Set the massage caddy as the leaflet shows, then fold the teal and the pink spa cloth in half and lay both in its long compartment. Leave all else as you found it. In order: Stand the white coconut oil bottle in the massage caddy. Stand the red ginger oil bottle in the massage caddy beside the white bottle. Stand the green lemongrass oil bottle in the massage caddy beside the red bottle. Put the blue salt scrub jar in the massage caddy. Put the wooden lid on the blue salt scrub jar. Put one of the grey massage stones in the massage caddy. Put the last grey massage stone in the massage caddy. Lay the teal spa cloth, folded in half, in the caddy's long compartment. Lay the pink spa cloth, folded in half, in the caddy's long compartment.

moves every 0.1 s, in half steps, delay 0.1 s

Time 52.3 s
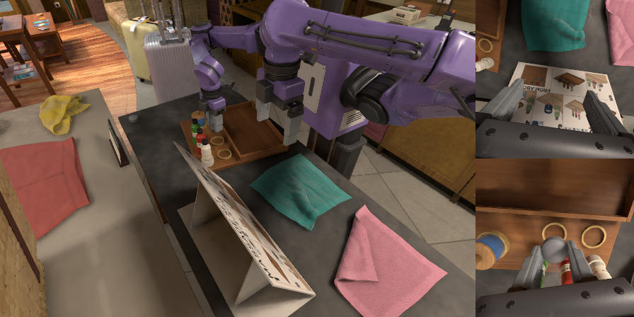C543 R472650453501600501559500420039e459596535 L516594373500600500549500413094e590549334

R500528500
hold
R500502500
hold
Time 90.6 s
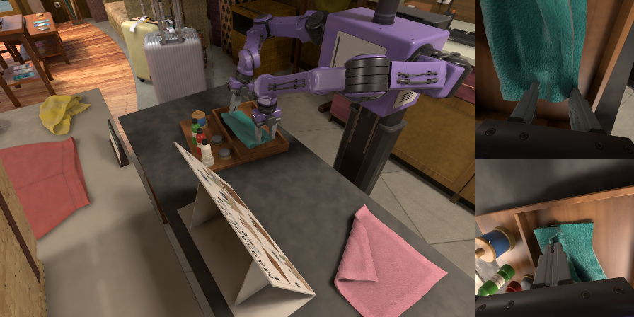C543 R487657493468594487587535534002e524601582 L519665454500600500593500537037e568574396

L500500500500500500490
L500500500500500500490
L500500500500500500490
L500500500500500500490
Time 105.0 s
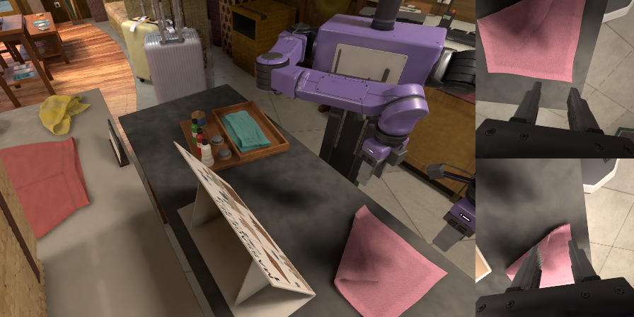C543 R581633369500600500587500550043e519585425 L607633325500600500587499550042e678562366

B504500518
R496500502
L496498500
R496500502
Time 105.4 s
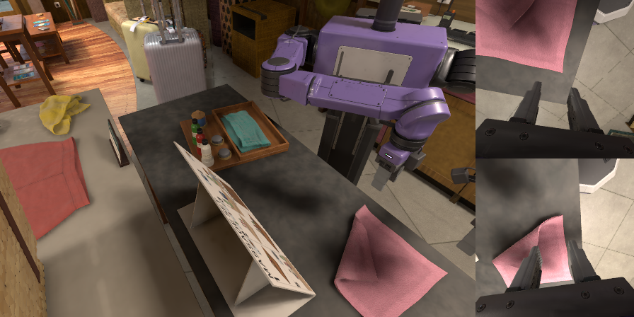C543 R587633366500600500583500555043e521585418 L615633324500600500583500555042e684562368

L498498501
hold
hold
hold
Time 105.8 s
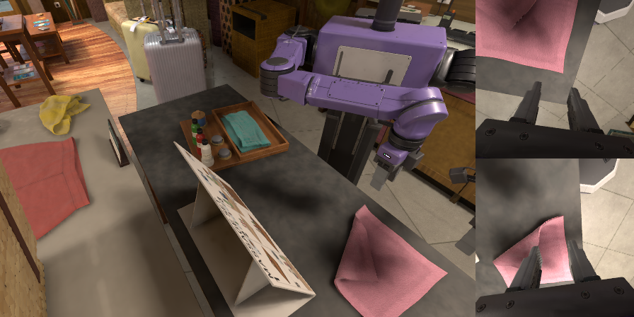C543 R586633367500600500583500555043e521585418 L615633324500600500583499555042e684561368

hold
R500518500 L498518501
R499542498 L498542501
R500580496e500550500 L496580502e497514493
R499612494e503570501 L495612503e488540479
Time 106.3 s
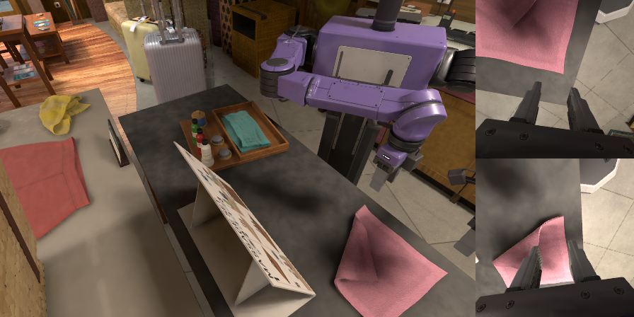C543 R586635367500600500583500555043e520586418 L614635324501600500583499555042e683562368

R498634492e506584504 L493634503
R498640492e510584506 L493640503
R500630496e511576508 L495630503
R501614497e512562507 L496614502
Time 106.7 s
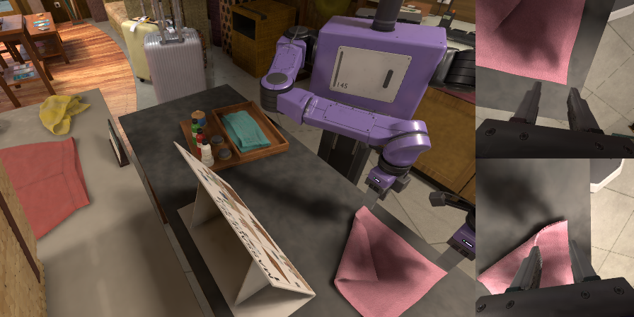C543 R586654365500600501583500555043e521597419 L613654324501600501583499555042e680569364

R501586502e510546506 L498586501
R500560500e507532506 L501560502
R501534502e503520505 L500534500
R500516500500500500490 L500516500498500501489
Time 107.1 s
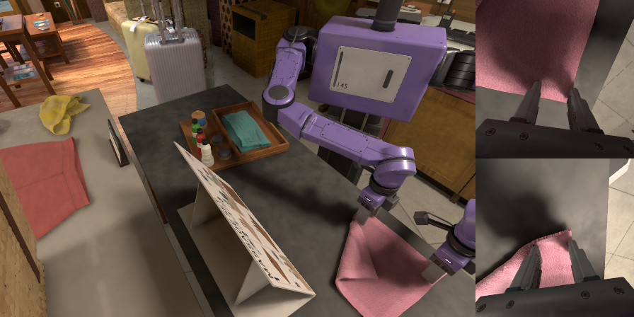C543 R586669365500600500583500555043e523606420 L613669324501600501583499555042e677575361

R501508502500500500490
R500506500499500498490 L500506500500500500490
R500504500499500498490 L500506500500500500490
R500504500500500500490 L500506500500500500490
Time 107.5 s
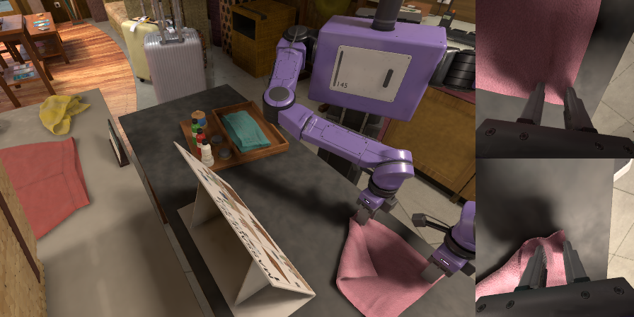C543 R586671365500600500583500555024e523607420 L613671324500600500583500555032e677576361

R500504500502500499490 L501506502500500500490
R501506502502500499493 L501504502502500499490
R501506502502500499493 L503506501502500499494
L503506501502500499494
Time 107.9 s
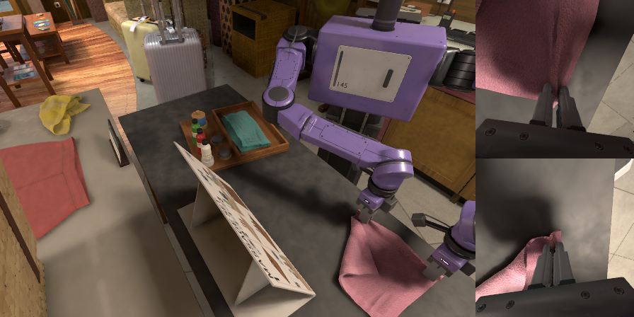C543 R586671365500600500583500556006e523607420 L613671324500600499583500555013e677576361

hold
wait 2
R501490502 L502490499
R501474502 L502474499
R500452500e492478497 L502454499
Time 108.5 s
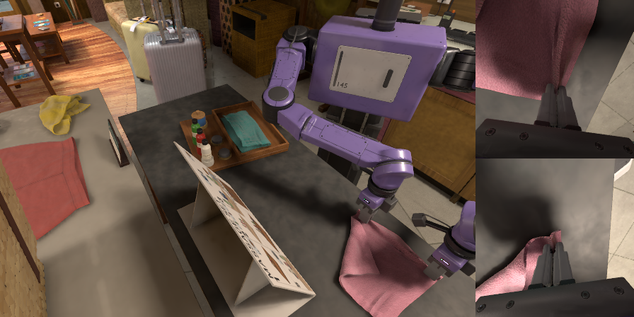C543 R586670365500600500583500556006e523607420 L613670324500600500583500555005e677576361

R500432500e493468494 L500432500
R501408502e492454493 L501408502
R501390502e490440494 L499390503
R500378500e494428492 L500378500
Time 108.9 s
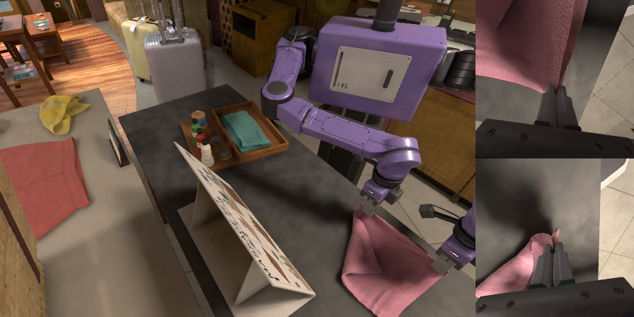C543 R586660365500600500583500556006e522602419 L613660324500600500583500555005e679572363

R500372500e494426496 L500372500
R498372501e499424494 L500370500
R499370503e502424499 L500370500e505464515
R499372503e506422499 L500372500e507458523
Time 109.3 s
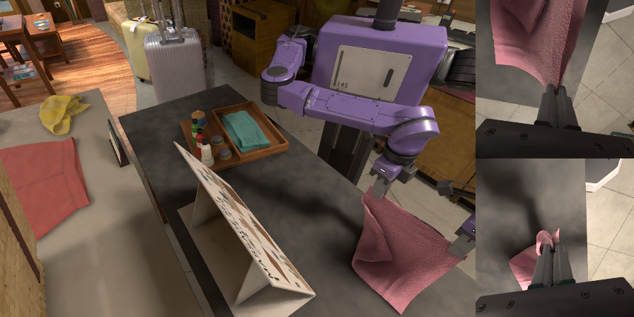C543 R586640365500600500583500555006e521591418 L613640324500600500583500555005e682564366

R501370502e512422501 L500372500
R500370500e515422504 L501370502
R498372501 L498372501500500500500
R487384506 L488382508
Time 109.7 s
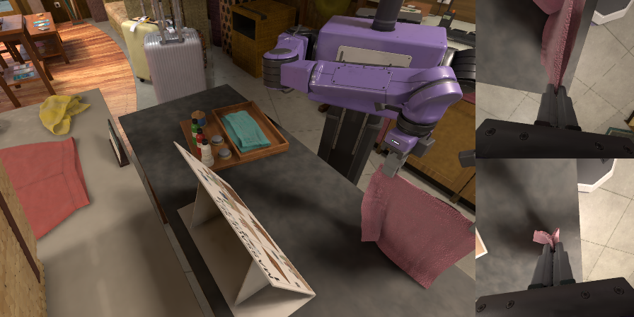C543 R586619365500600500583500555006e522579418 L613620324500600500583500555005e683558370

R472398511500496500500 L477398511500496500500
R442422512500486500500e463462524 L459422526500486500500
R412446515500474500500e439486529 L444446540500474500500
R382470518500466500500e415508536 L426468555500466500500
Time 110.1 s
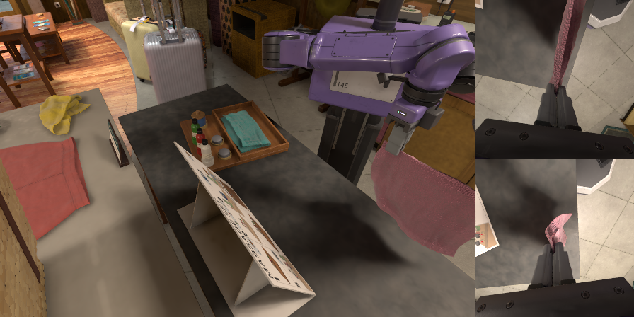C543 R581604366500600500581500558006e521568421 L610604327500600500581500558005e680551372

R366484521500464500500e403520544 L415486563500464500500
R358494523500462500500e401528549 L406494569500462500500
R356498522501462502500e408532553 L403498570500462500500
R357502521501460502500e417534553 L402500573500460500500
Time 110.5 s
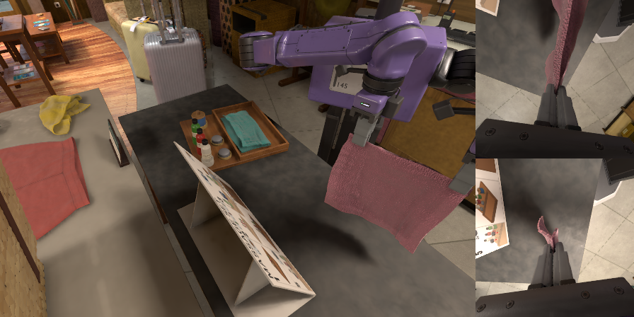C543 R564601369501600499570500571006e507570427 L598601335500600500570500571005e674547372

R359502520501462502500e421522562 L400502574500460500500
R361502519501462502500e430514562 L398500575501460502500
R361500519501462502500e437506563 L396500576501462502500
R363500519501460502500e442506565 L395500577501462502500
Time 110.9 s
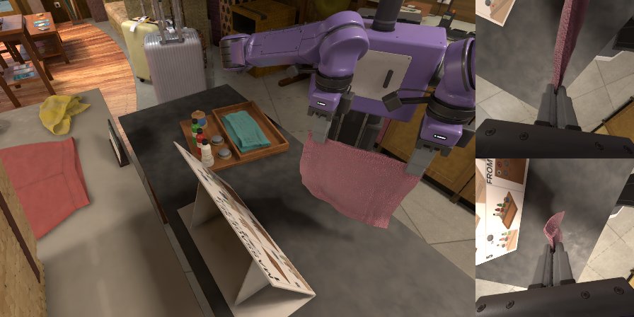C543 R539601373500600499551500586006e494574436 L581601348501600500551500586005e663545371

R369500518501462502500e450498563 L396500576501462502500
R390500515500468500495e462498551 L409502565501468502500
R414500510500474500500 L429500551501474502500
R448500507 L455500532
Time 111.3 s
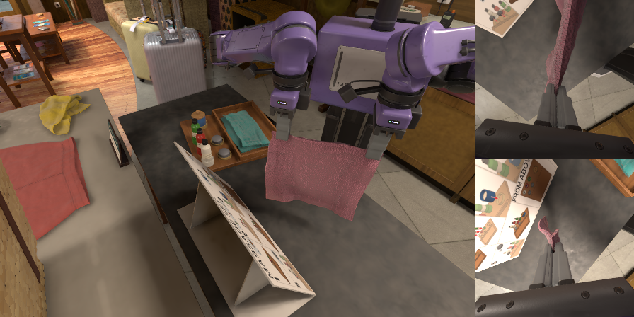C543 R519601376500600500534500594004e486575446 L565601359500600500534500594005e649543372

R475500503
R492500502501496502500
L500500500500498500500
hold
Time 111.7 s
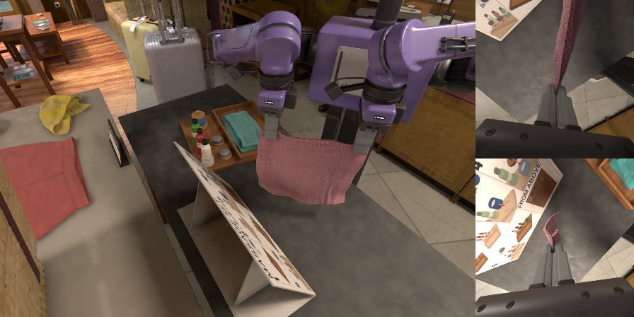C543 R514601376500600500529500596004e484575449 L561601362500600500529500596005e644543373

hold
hold
hold
hold
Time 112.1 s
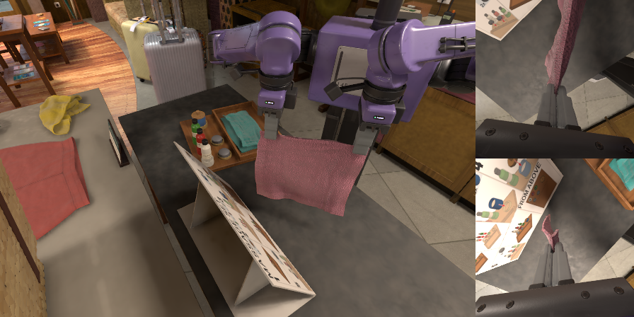C543 R514601376500600500529500596004e484575449 L561601362500600500529500596005e644543373

hold
hold
B500500497
B500500490
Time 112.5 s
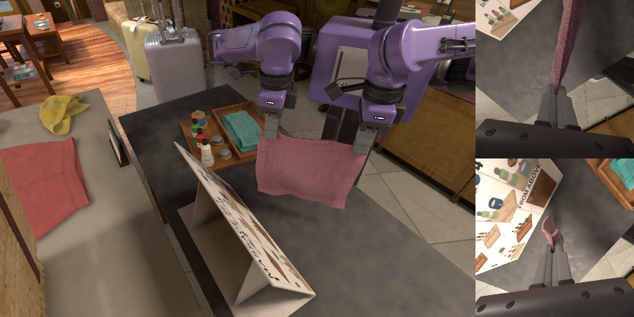C543 R514601376500600500529500596004e484575449 L561601362500600500529500596005e644543373

B499500478
B498500467
L497498504 B498500456
R495498504 L497498504 B498500447
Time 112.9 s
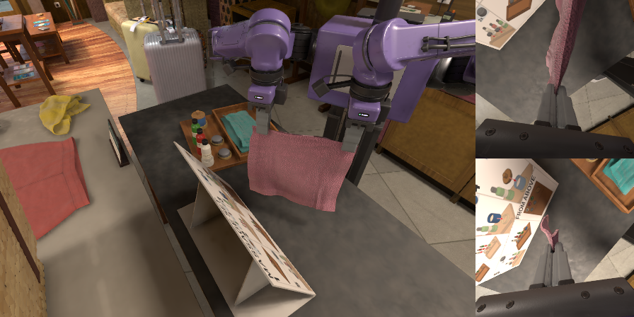C543 R508601383500600500535500594004e483575456 L554601366500600500535500594005e639543371

B498500439
L498500501 B497500432
R499500503 B497500426
R499500503500502500500 L499500503 B497500421
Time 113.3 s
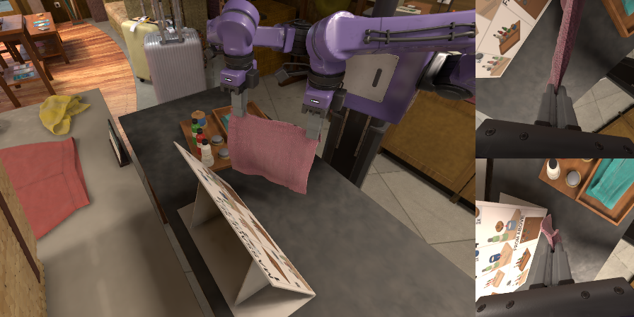C543 R495601400500600500548500588004e482575478 L538601376500600500549500587005e622543368

B497500418
R499500503500504500500 L499500503500502500500 B497500416
B497500415
B496500416
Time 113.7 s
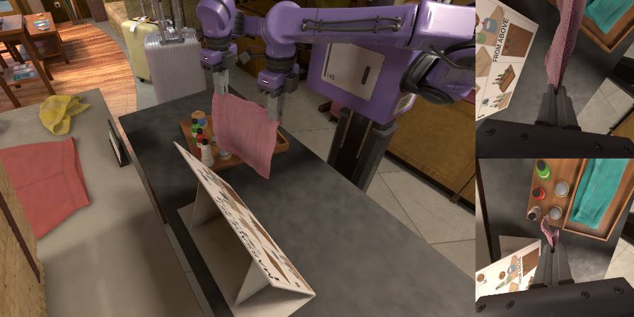C543 R482601429500600500567500574004e488575508 L518601396500600500568500574005e598543369

B496500419
B497500423
R502498499 B497500429
L501500497 B497500436
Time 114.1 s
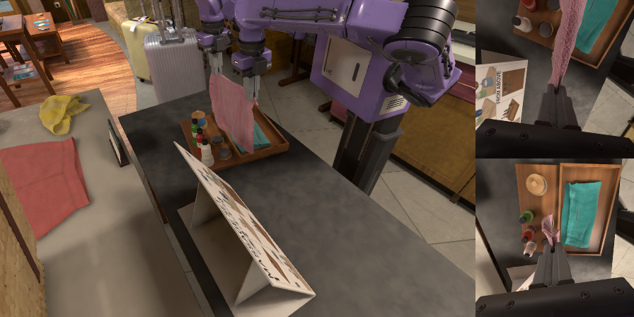C543 R476601465500600500585500553004e500575536 L502601423500600500585500553005e574543375

B498500444
R503498496 B499500453
B498500464
L500500496 B498500474
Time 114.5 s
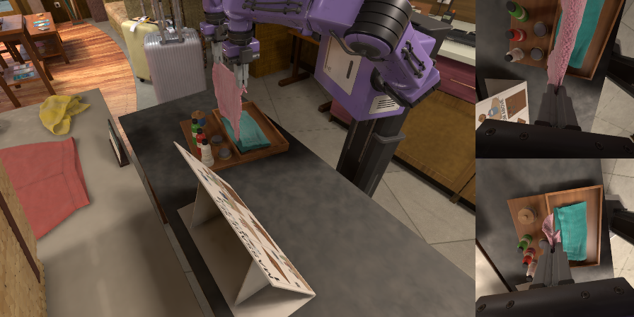C543 R477601486500600500592500540004e512575554 L496601440500600500592500540005e559543383

B499500485
R500498496 L502498495
L500500496
R498500496
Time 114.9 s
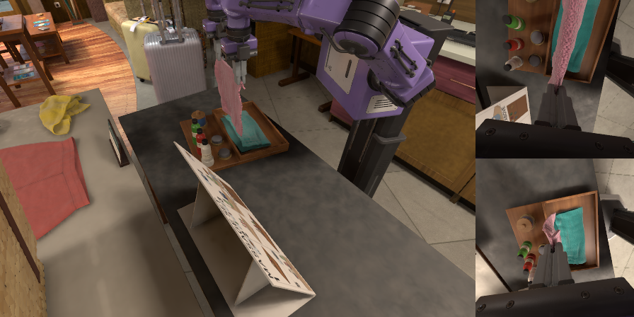C543 R478601491500600500593500536004e517575559 L496601445500600500593500536005e555543385

hold
hold
hold
hold
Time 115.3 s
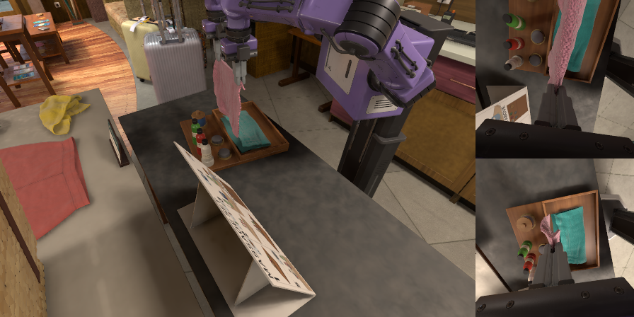C543 R478601490500600500593500536004e516575558 L495601444500600500593500536005e555543385

hold
hold
hold
hold
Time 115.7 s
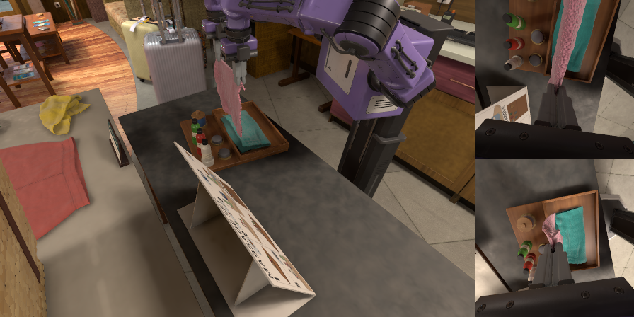C543 R477601490500600500593500536004e516575558 L495601444500600500593500536005e555543385

hold
hold
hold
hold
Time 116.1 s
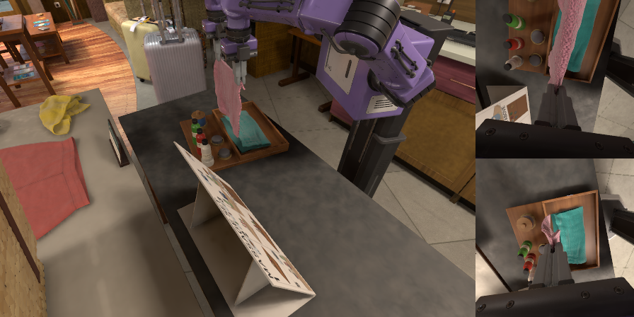C543 R477601490500600500593500536004e516575558 L495601444500600500593500536005e555543385

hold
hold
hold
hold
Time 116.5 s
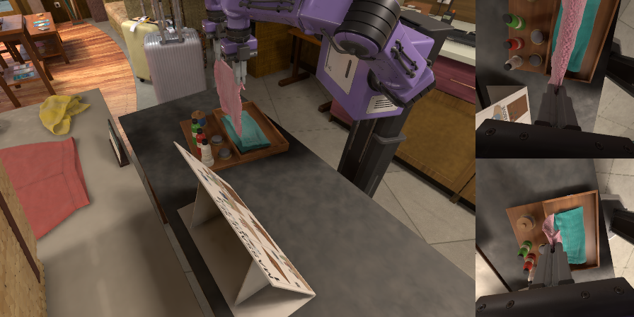C543 R477601490500600500593500536004e516575558 L495601444500600500593500536005e555543385

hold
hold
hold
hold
